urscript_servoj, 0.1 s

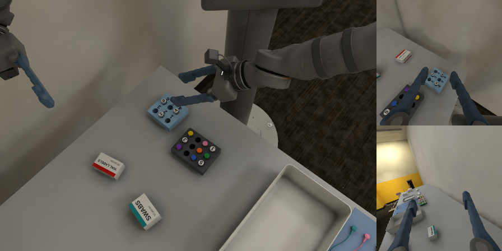R joints 131 17 120 117 53 148 154, 489 -493 363, 91 41 -7, 41 -91 -7, 124. L joints 106 6 -126 118 133 5 135, 297 -210 157, -20 -80 -56, -97 25 -1, 60. Camera 737 -156 790, -47 -5 -88, -1 100 -5
servoj([2.2790, 0.2993, 2.0963, 2.0361, 0.9175, 2.5844, 2.6939]) # right
rq_move(0) # right
servoj([1.8467, 0.0989, -2.1937, 2.0603, 2.3203, 0.0849, 2.3619]) # left
rq_move(131) # left

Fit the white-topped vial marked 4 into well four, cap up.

servoj([2.2785, 0.2986, 2.0960, 2.0367, 0.9184, 2.5847, 2.6940]) # right
servoj([1.8395, 0.1138, -2.1834, 2.0633, 2.3200, 0.0715, 2.3647]) # left
